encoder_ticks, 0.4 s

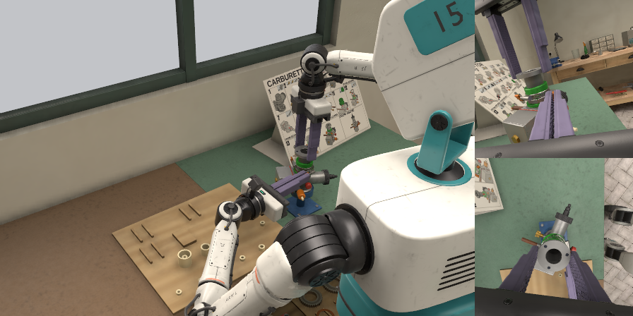R joints 107 6 -102 60 -70 90 -37, 544 -24 197, 0 0 -100, -100 0 0, 57. L joints 18 29 -29 98 -66 42 -83, 502 0 140, 33 -95 0, -94 -32 -12, 3. Torso joints 389. Base. Camera -437 557 914, 78 -30 -55, -36 -93 1
3262,2113,891,2733,1247,3071,1624,57,2258,2380,1713,3163,1296,2525,1107,3,389,0,0,2048

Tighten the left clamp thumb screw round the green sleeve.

3262,2113,891,2732,1246,3070,1623,47,2228,2324,1783,3159,1229,2592,557,0,389,0,0,2048
